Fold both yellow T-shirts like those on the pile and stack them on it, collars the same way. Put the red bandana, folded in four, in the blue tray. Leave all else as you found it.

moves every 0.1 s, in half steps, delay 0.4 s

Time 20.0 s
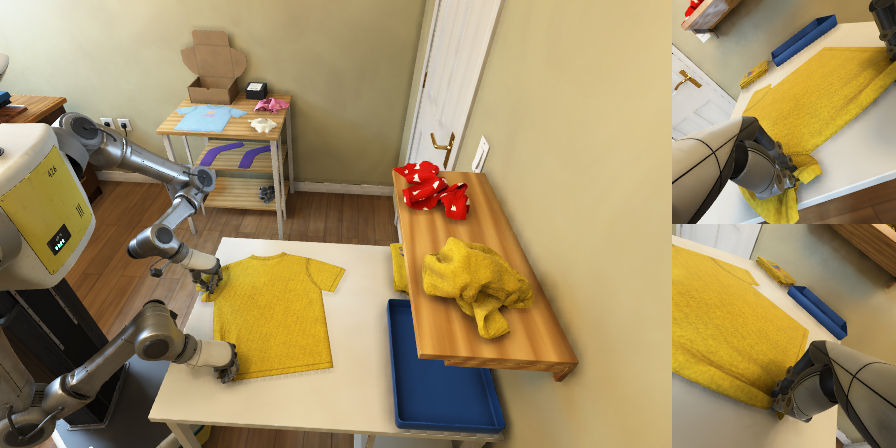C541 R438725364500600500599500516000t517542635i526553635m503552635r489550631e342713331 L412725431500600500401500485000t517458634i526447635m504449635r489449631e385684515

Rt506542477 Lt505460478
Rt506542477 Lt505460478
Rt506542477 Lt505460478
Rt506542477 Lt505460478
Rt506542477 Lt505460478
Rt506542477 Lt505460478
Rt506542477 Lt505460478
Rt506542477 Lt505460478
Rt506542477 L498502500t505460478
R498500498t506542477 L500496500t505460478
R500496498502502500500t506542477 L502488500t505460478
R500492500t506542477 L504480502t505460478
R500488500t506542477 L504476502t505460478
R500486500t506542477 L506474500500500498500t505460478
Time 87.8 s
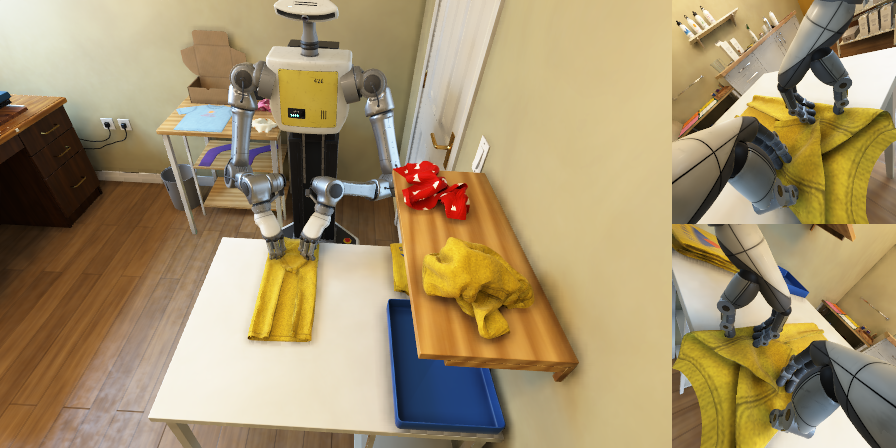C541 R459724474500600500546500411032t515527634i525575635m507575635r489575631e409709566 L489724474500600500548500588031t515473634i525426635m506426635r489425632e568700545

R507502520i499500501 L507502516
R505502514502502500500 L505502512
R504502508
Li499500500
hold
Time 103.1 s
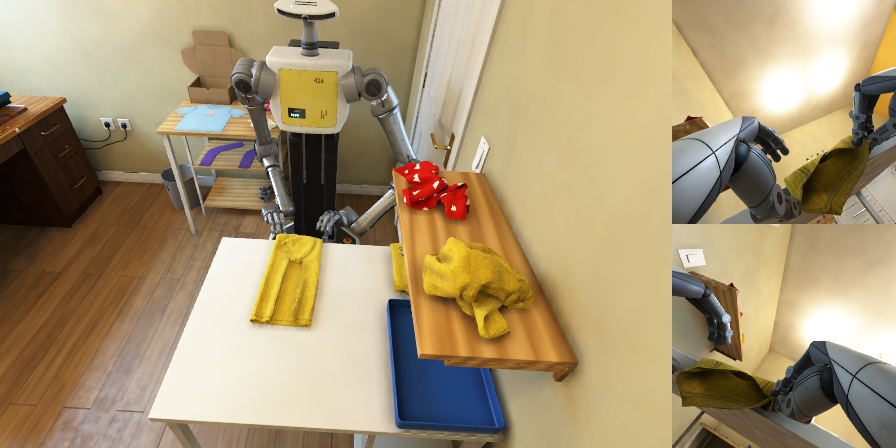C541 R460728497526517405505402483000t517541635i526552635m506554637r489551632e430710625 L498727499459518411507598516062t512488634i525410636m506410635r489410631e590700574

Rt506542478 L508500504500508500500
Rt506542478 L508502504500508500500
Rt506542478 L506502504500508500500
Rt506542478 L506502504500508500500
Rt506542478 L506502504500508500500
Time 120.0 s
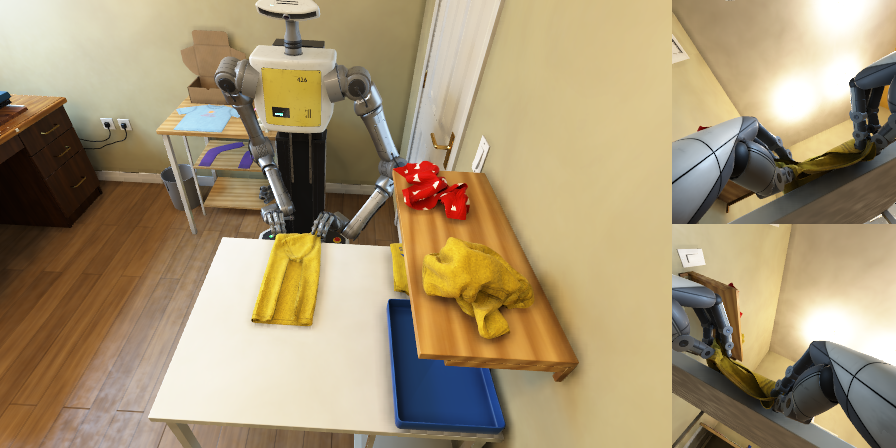C541 R460728497526517405505402483000t517541635i526553635m506554637r489551632e424710624 L493725496466504406501600503000t518451632i528438637m505441636r489448631e572703581

R498500502t506542478 Lt504468482
Rt506542478 Lt504468482
Rt506542478 Lt504468482
Rt506542478 Lt504468482
Rt506542478 Lt504468482
Rt506542478 Lt504468482
R498494502t506542478 L498492502t504468482
R498480502t506542478e500482500 L498480502t504468482e500482500
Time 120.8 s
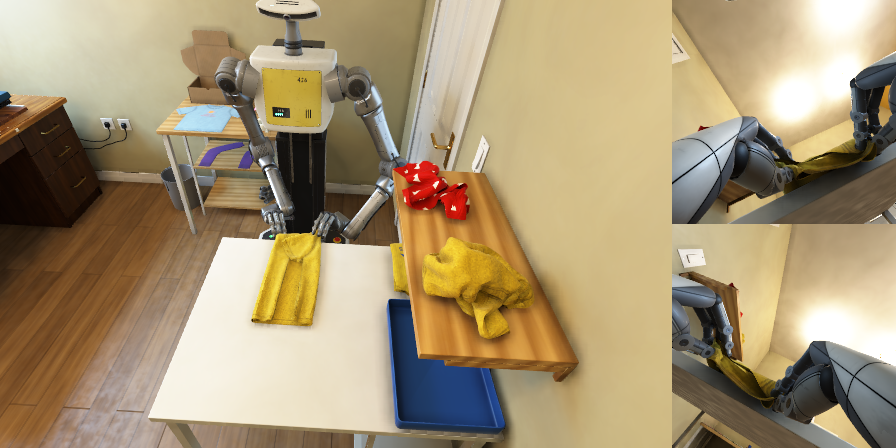C541 R460728498526517405505402483000t517541635i526553635m506554637r489551632e424710624 L494725496466503406501600503000t518451632i528438637m505441636r489448631e572703581

R498464502t506542478e500464498 L500464502t504468482e500464500
R500450502t506542478e500454500 L500450502t504468482e500452500
R498446502t506542478e502454502 L498446502t504468482e504454500
R498448502t506542478e502456502 L498448502t504468482e504454500
R498452502t506542478e500456500 L498452502t504468482e502456500
R500454502t506542478e500456500 L498454502t504468482e500456500
R498456502t506542478e500456498 L498456502t504468482e498456500
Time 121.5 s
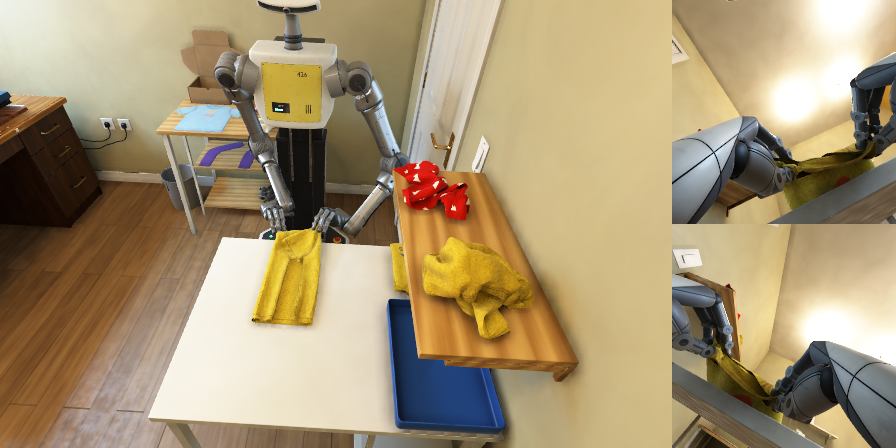C541 R460723498526517405505402483000t517541635i526553635m506554637r489551632e424704624 L494720496466503406501600503000t518451632i528438637m505441636r489448631e573697581

R498456502t506542478e500456498 L500456502t504468482e500456500
R498460502t506542478e498458496 L500460502t504468482e498458498
R500470502t506542478e498460494 L498470502t504468482e494462498
Rt506542478 Lt504468482
Rt506542478 Lt504468482
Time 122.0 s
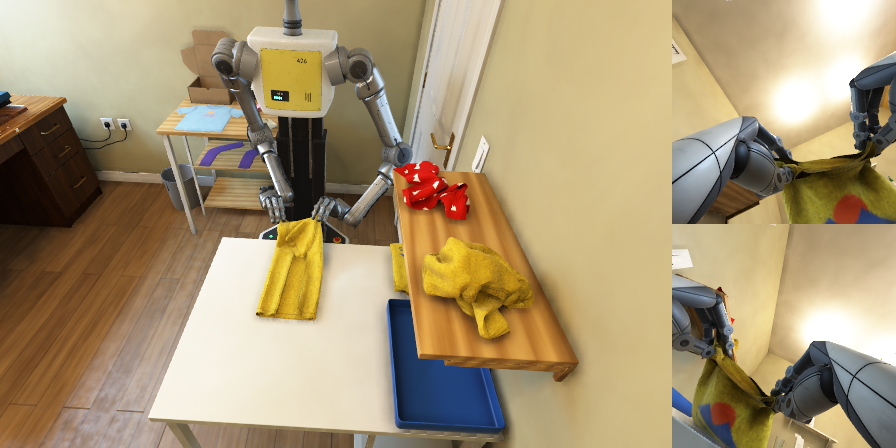C541 R460709498526518405505402483000t517541635i526553635m506554637r489551632e424692625 L494706496466504406501600503000t518451632i528438637m505441636r489448631e573685581

Rt506542478 Lt504468482
Rt506542478 Lt504468482
R498498502t506542478 Lt504468482
Rt506542478 Lt504468482
Rt506542478 Lt504468482
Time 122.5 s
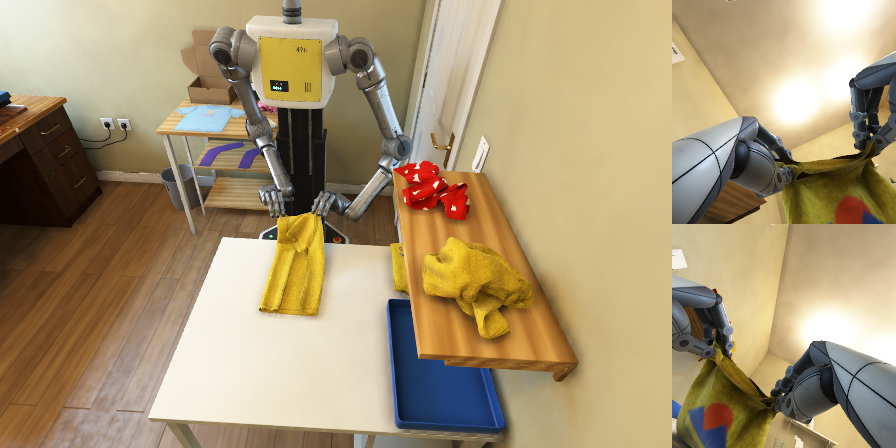C541 R460703498526518405505402483000t517541635i526553635m506554637r489551632e424685624 L494700496466504406501600503000t518451632i528438637m505441636r489448631e572678581

Rt506542478 Lt504468482
Rt506542478 Lt504468482
Rt506542478e464506494 Lt504468482
Rt506542478e431512487 Lt504468482
R496498502t506542478e417512480 Lt504468482
Rt506542478e417510474 Lt504468482
Rt506542478e415508466 Lt504468482
Rt506542478e414504456 Lt504468482
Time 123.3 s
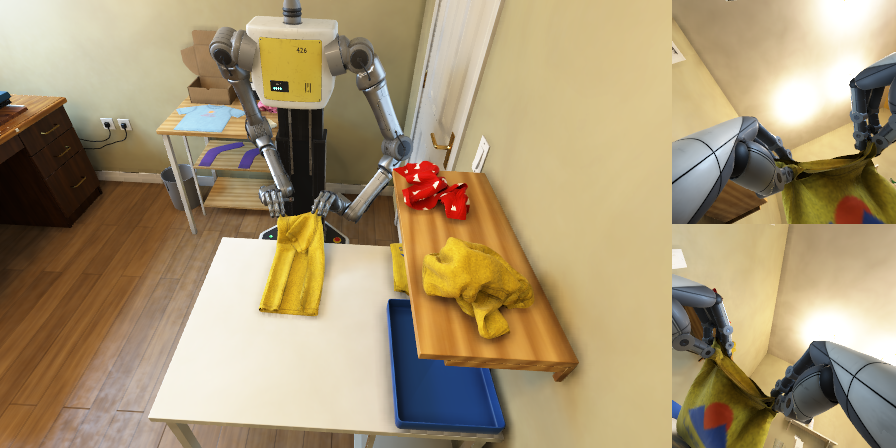C541 R460703497526517405505402483000t517541635i526553635m506554637r489551632e422685624 L494700496466503406501600503000t518451632i528438637m505441636r489448631e572678581

Rt506542478e414500448 Lt504468482
Rt506542478e417496438 Lt504468482
Rt506542478e419494426 Lt504468482
Rt506542478e422488416 Lt504468482
R498498504502500500500t506542478e443488441 L500496506502500500500t504468482
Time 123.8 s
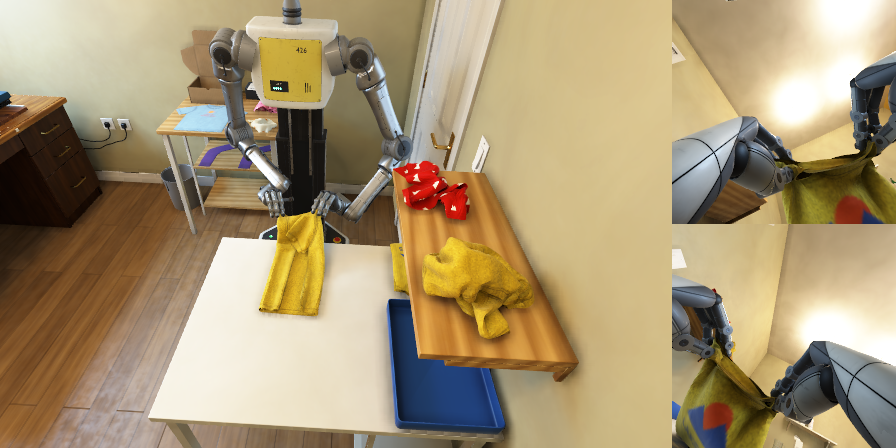C541 R460703498526517405505401484000t517541635i526553635m506554637r489551632e400688616 L494700496466503406501600503000t518451632i528438637m505441636r489448631e572678581

R500492510506500502500t506542478e471492483 L499492512506498498500t504468482
R499488518508498502500t506542478e485494517 L501488518508498496500t504468482
R501484524510498502500t506542478e489494532 L501484522510496496500t504468482
R501482524510498502500t506542478 L501482526514496497500t504468481
R499480526512498505500t506542478 L499482528516496497500t504468481
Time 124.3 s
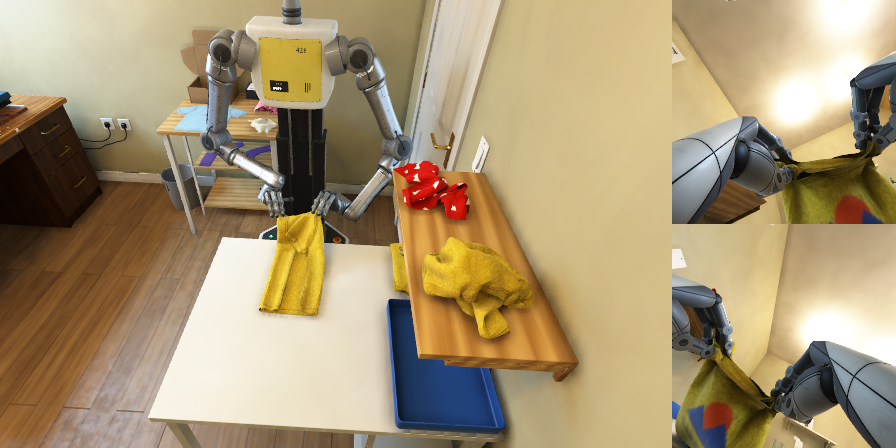C541 R460703498526517405505401484000t517541635i526553635m506554637r489551632e380686599 L493700496466504406501600504000t518451632i528438637m505441636r489448631e573678581

R499480530514498505500t506542478 L499480532518496495500t504468481
R500478534516498505500t506542478 L498478534520494495500t504468481
R500476534516498505500t506542478 L500478536520494495500t504468481
R500476534516496505500t506542478 L500476536520494495500t504468481
R500476534516496505500t506541478 L500476536520494493500t504468481
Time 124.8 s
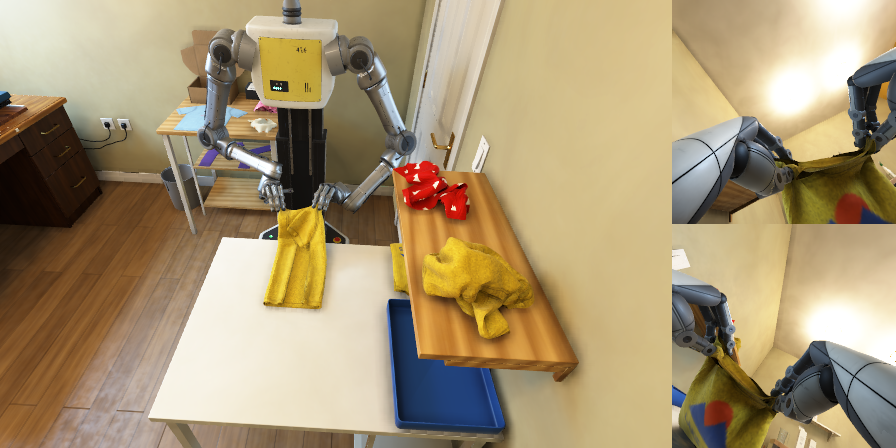C541 R461700502526526407507403476000t517541635i526553635m506554637r489551632e377684607 L494697501469514406503599514000t518451632i528438637m505441636r489448631e577675589

R500474536516498505500t506541478 L498476536520494493500t504468481
R500474536516498505500t506541478e507486556 L500478536520494495500t504468481
R500476534516498505500t506542478e496486540 L500478536520494495500t504468481
R499478530516498505500t506541478e491488530 L499478532520496495500t504468481
R501478528514496505500t506541478e483488513 L499480528518496497500t504468481
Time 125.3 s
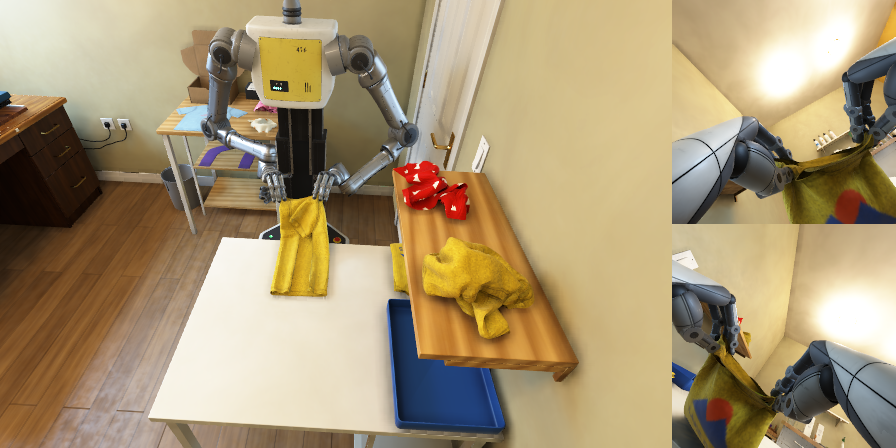C541 R461695512527542413513409461000t517541635i526553635m506554637r489551632e377681622 L494692511476535410508593535000t518451632i528438637m505441636r489448631e581672603

R501482526514498505500t506541478e472490497 L499482526514494497500t504468481
R501484522512498503500t506541478e467492484 L499484524514494497500t504468481
R499488520510498502500t506541478e471496485 L499486520512496497500t504468482
R499490516508498502500t506541478e477496487 L499490516508498496500t504468482
R500494510t506541478 L500494510506498498500t504468481e487498523
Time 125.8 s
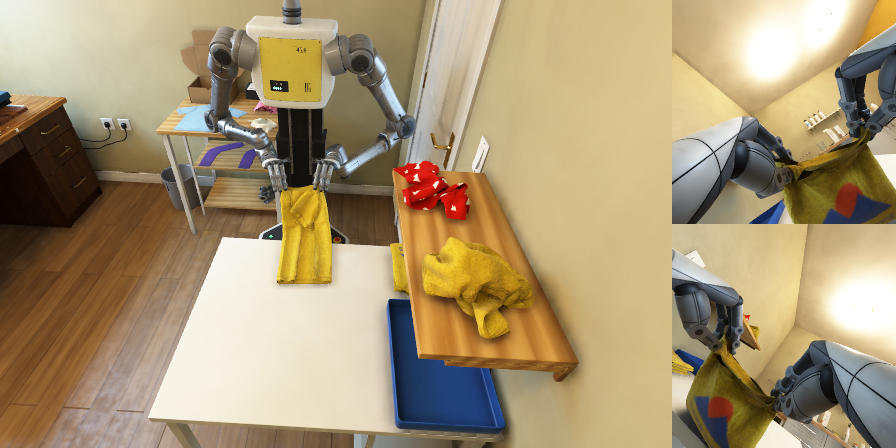C541 R461689520526554420517416448000t517541635i526553635m506554637r489551632e377678633 L495688519482553417510585552000t518451632i528438637m505441636r489448631e580670618

Rt506541478 Lt504468481e491498514
Rt506541478 Lt504468481
Rt506541478 Lt504468481
Rt506541478 Lt504468481
Rt506541478 Lt504468481
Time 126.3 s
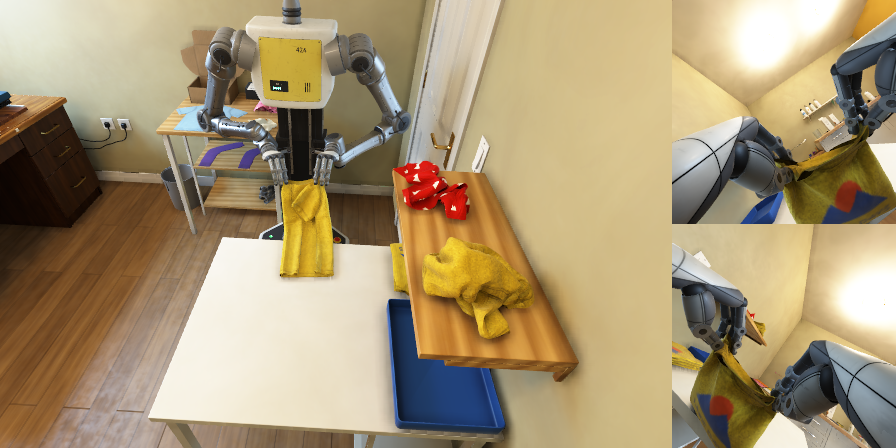C541 R461686525526561425520421442000t517541635i526553635m506554637r489551632e371677630 L495685524486561422511579560000t518452632i528438637m505441636r489448631e576669627

Rt506541478 Lt504468481
R500500500t506541478 L500500500t504468481
Rt506541478 Lt504468481
Rt506541478 Lt504468481
R500498500t506541478 Lt504468481
Rt506541478 Lt504468481
Rt506541478 Lt504468481
Rt506541478 Lt504468481
Rt506541478 Lt504468481
Rt506541478 Lt504468481
Rt506541478 Lt504468481
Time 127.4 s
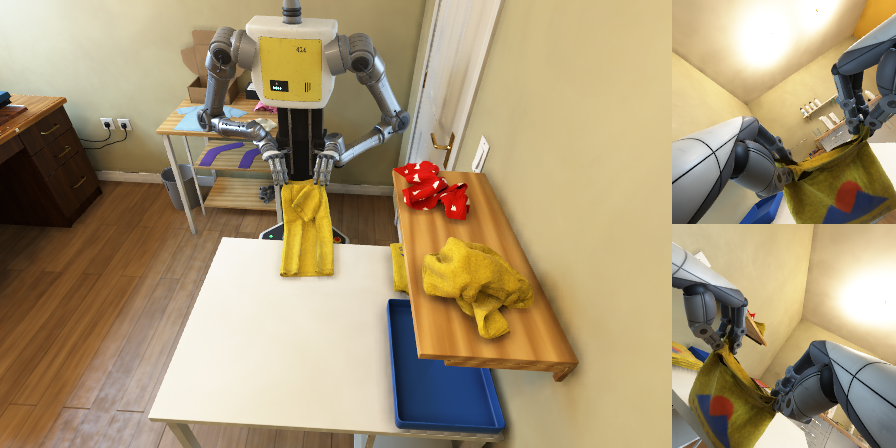C541 R461687525526561425520421442000t517541635i526553635m506554637r489551632e371677630 L495686524487561422510579561000t518452632i528438637m505441636r489448631e576669627

Rt506541478 Lt504468481
Rt506541478 Lt504468481
Rt506541478 Lt504468481
Rt506541478 Lt504468481
Rt506541478 Lt504468481
Rt506541478 Lt504468481
Rt506541478 Lt504468481
Rt506541478 Lt504468481
Rt506541478 Lt504468481
Rt506541478 Lt504468481
Rt506541478 Lt504468481
Rt506541478 Lt504468481
Rt506541478 Lt504468481
Rt506541478 Lt504468481
Rt506541478 Lt504468481
Rt506541478 Lt504468481
Rt506541478 Lt504468481
Rt506541478 Lt504468481
Rt506541478 Lt504468481
Rt506541478 Lt504468481
Rt506541478 Lt504468481
Rt506541478 Lt504468481
Rt506541478 Lt504468481
Rt506541478 Lt504468481
Rt506541478 Lt504468481
Rt506541478 Lt504468481
Rt506541478 Lt504468481
Rt506541478 Lt504468481
Rt506541478 Lt504468481
Rt506541478 Lt504468481
Rt506541478 Lt504468481
Rt506541478 Lt504468481
Rt506541478 Lt504468481
Rt506541478 Lt504468481
Rt506541478 Lt504468481
Rt506541478 Lt504468481
Rt506541478 Lt504468481
Rt506541478 Lt504468481
R500500500500498500500t506541478 L500500498t504468481
R498500500498496498500t506541478 L500498496502498498500t504468481
R498498498494494498500t506541478 L500498492504494498500t504468481
R498498496492494496500t506541478 L500496492504492500500t504468481
R498496494490494496500t506541478 L500496490504492500500t504468481
R500496494490494496500t506541478 L503496488504492498500t504468481
R500498494488492495500t506541478 L503496486504490498500t504468481
R500498492488490493500t506541478 L503494484506490500500t504468481
R500498490488490493500t506541478 L503494480506492500500t504468481
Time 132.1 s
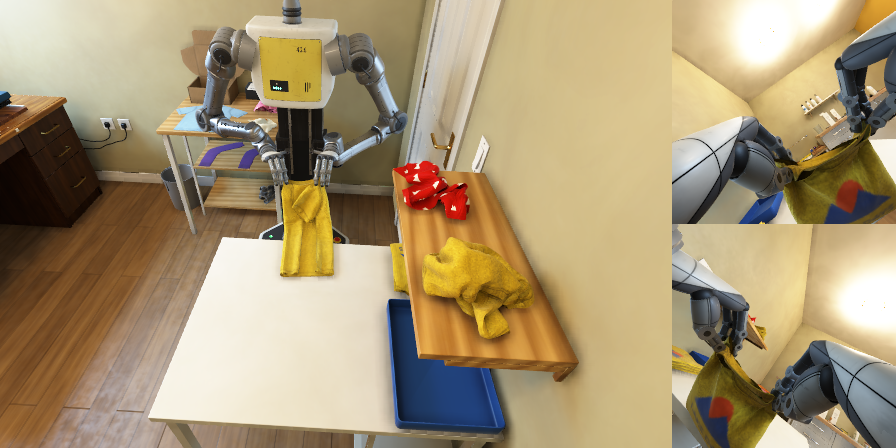C541 R461686525529559425521419445000t517541635i526553635m506554637r489551632e370676630 L495686523489563423509578562000t518452632i528438637m505441636r489448631e573671629

R501496488488490493500t506541478e527506515 L505492478508494498500t504468481
R501498486488490495500t506541478e514508499 L507492476510498498500t504468481
R503498484486490495500t506541478e480506463 L507492474514500499500t504468481
R503498482486490493500t506541478e449504428 L507492472514502499500t504468481
R503496480486488491500t506541478 L505492470514502499500t504468481
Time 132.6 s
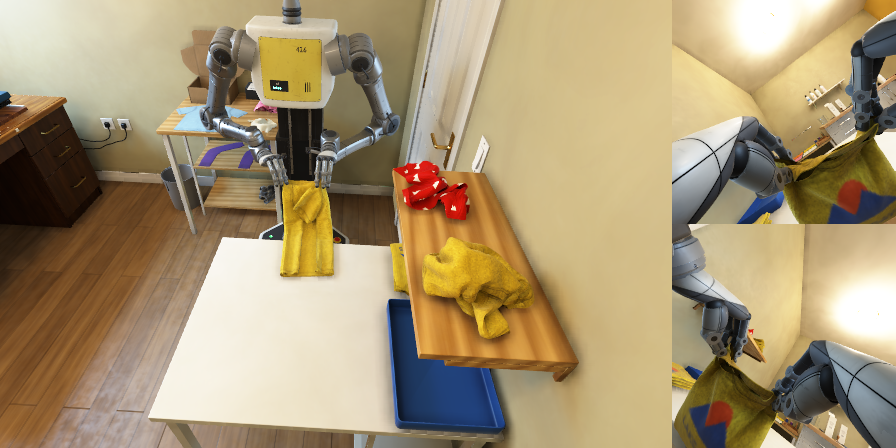C541 R462685522538549422520413456000t517541635i526553635m506554637r489551632e373676634 L496685519495567426504575567000t518452632i528438637m505441636r489448631e565674630

R503496476486486491500t506541478 L505492468512502499500t504468481
R505496472486484491500t506541478 L505492468512502501500t504468481
R505496468488484493500t506542478 L507494468512502501500t504468481
R506494466494486498500t506542478 L507494468512502499500t504468481
R508494460502488502500t506541478 L506494466512502499500t504468482
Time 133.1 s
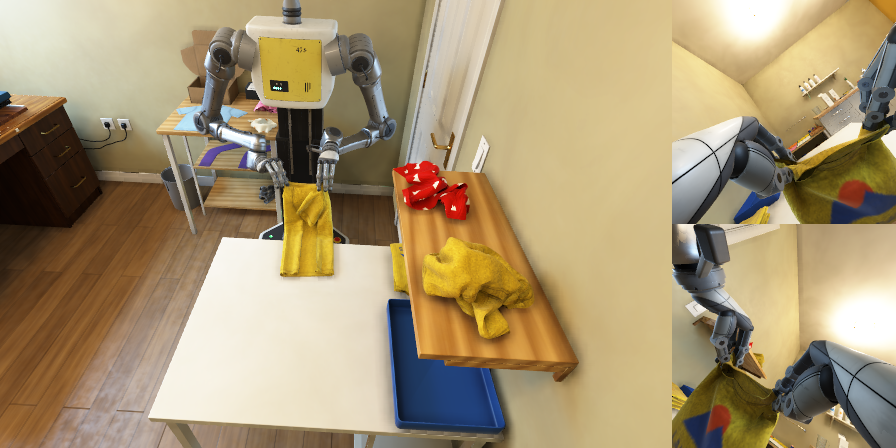C541 R463685518548537421519407468000t517541635i526553635m506554637r489551632e367677622 L498683512496575434505566575000t518452632i528438637m505441636r489448631e561678625

R508492454510488508500t506542478 L503494468512502499500t504468482
R508492452513488513500t506542478 L503496468514502499500t504468481
R512484453513486513500t506542478e578536542 L504498466514502497500t504468481
R508486454513488513500t506542478e645556577 L504500464514504497500t504467481
R502494458515494517500t506542478e671552570 L506502466514504499500t504467481
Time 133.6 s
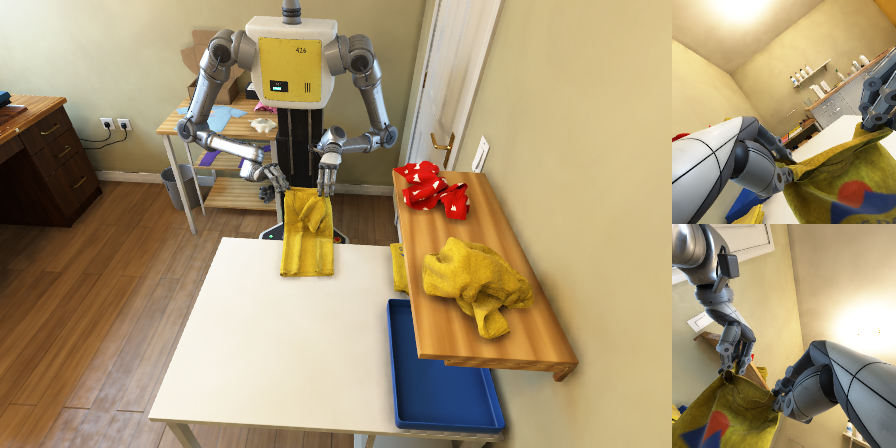C541 R465683509560530426519405477000t517541635i526553635m506554637r489551632e359676602 L499682503495582443507558581000t518452632i528438637m505441636r489448631e562681612

R500502462519498519500t506542478e647536535 L506506466514504499500t504467481
R502502462519500519500t506541478e606522497 L504510464514502499500t504467481
R502504464519500519500t506541478e573514477 L500512462514502499500t504467481
R502504466517502519500t506541478e548508466 L500514464514504499500t504467481
R501504468517502519500t506541478e530506459 L500512466512504499500t504467481
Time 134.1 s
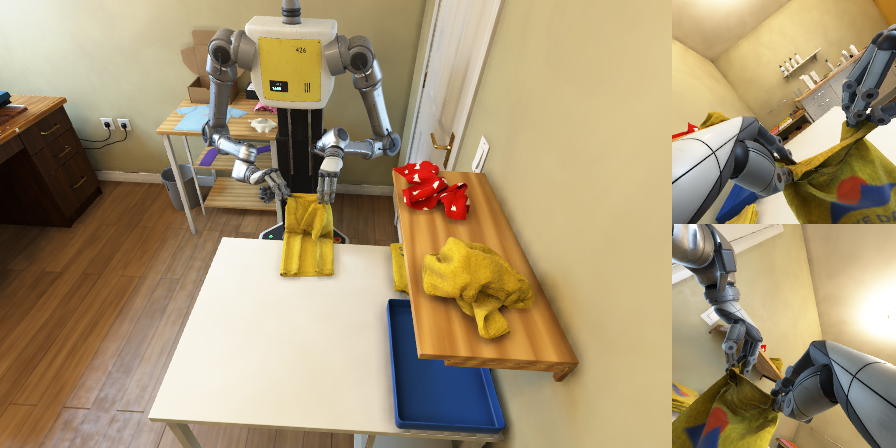C541 R467682497563546437533411468000t517541635i526553635m506554637r489551632e383686611 L500683494495588454510547588000t518452632i528438637m505442636r489448631e563683596

R503506470517502519500t506541478e518504453 L501514468512504497500t504467481
R503506470517500517500t506541478e508502446 L501514470512504497500t504467481
R503510470517500517500t506541478e499500442 L501518472512502499500t504467481
R503510470517500519500t506541478e491498438 L501518472512502499500t504467481
R501512472517500519500t506541478e483494433 L499518474510502498500t504467481
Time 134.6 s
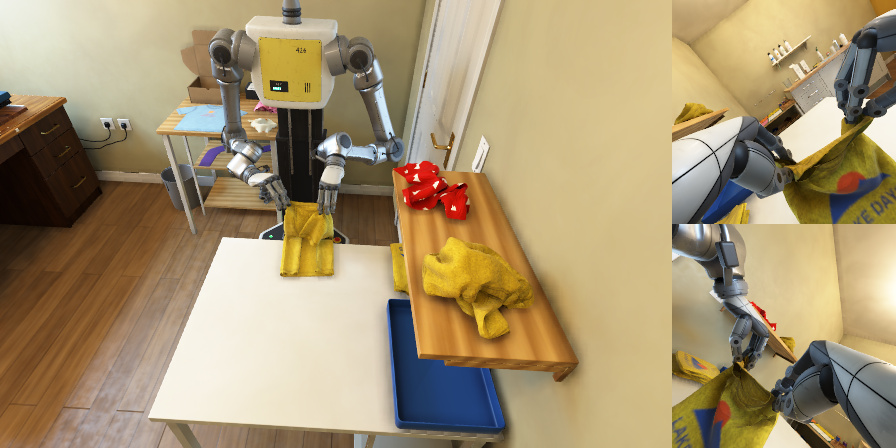C541 R467684488554564446545423455000t517541635i526553635m506554637r489551632e400689605 L500687485495593464513536592000t518452632i528438637m505442636r489448631e565682582

R501512470517500517500t506541478e479492431 L499520476508502498500t504467481
R503514470517502517500t506541478e481490429 L499524478508502498500t504467481
R503516468515504517500t506541478e481486431 L501526478508502498500t504467481
R503520470515504517500t506541478e481482431 L501524478508502498500t504467481
R503524470515504517500t506541478e481480431 L501524480510502498500t504467481
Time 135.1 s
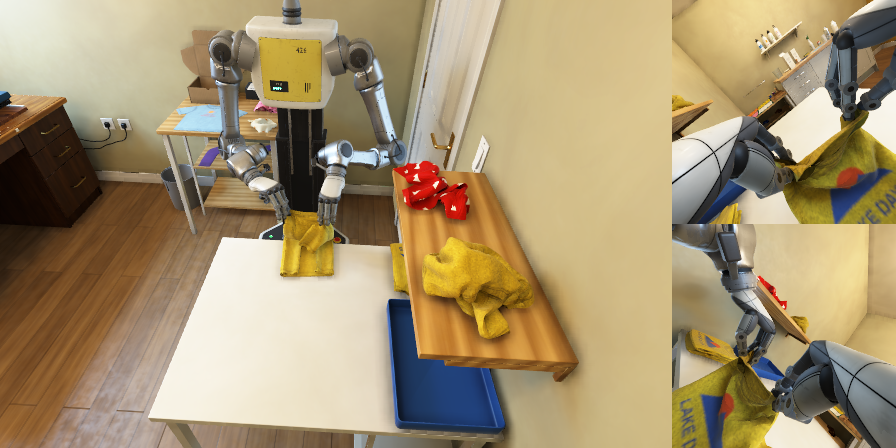C541 R467688480543580457556440444000t517541635i526553635m506554637r489551632e399689589 L501692477496597475516525595000t518452632i528438637m505442636r489448631e565680572

R503528470515504515500t506541478e481478433 L501524480508502498500t504467481
R503530470515504515500t506541478e489478437 L501524482508500498500t504467481
R501530472515504515500t506541478e497480442 L501524484508500498500t504467481
R503528474515502515500t506541478e497478442 L501522484506502498500t504467481
R503528476513504513500t506541478e497476444 L499522484506502498500t504467481
